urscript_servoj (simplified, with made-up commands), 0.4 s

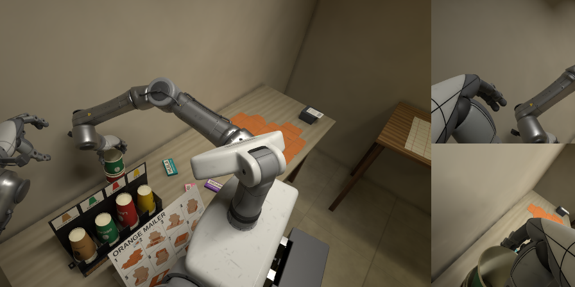R joints 98 31 -116 61 -87 85 -40, 715 -195 280, 9 0 -100, -3 -100 0, 82, tips 11 5 134, 25 103 137, 7 101 136, -11 100 132. L joints 61 56 -26 122 78 -55 44, 619 71 627, 8 -62 -78, -73 50 -47, 77, tips 11 -4 134, 26 -97 135, 7 -97 135, -11 -43 71. Torso joints 884. Base. Camera 17 325 1164, 28 -67 -69, -87 -48 12
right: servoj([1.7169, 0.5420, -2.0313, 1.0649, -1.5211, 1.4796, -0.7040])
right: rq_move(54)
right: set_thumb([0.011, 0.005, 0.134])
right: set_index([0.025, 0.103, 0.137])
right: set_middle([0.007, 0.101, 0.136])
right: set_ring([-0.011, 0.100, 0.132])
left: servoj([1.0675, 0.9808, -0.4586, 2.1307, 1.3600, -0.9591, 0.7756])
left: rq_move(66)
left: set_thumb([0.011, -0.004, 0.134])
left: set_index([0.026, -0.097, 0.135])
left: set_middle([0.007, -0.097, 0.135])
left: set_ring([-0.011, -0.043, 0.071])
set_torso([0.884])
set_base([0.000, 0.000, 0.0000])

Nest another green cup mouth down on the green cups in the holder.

right: servoj([1.7718, 0.5649, -2.0461, 1.0906, -1.4866, 1.4972, -0.7215])
right: rq_move(93)
right: set_thumb([0.010, 0.009, 0.134])
right: set_index([0.025, 0.106, 0.136])
right: set_ring([-0.011, 0.101, 0.132])
left: servoj([1.0580, 0.9566, -0.4809, 2.1485, 1.3062, -0.9538, 0.8045])
left: rq_move(14)
left: set_thumb([0.009, 0.007, 0.134])
left: set_index([0.026, -0.108, 0.136])
left: set_middle([0.007, -0.110, 0.135])
left: set_ring([-0.011, -0.043, 0.072])
set_base([0.000, 0.000, 0.0002])
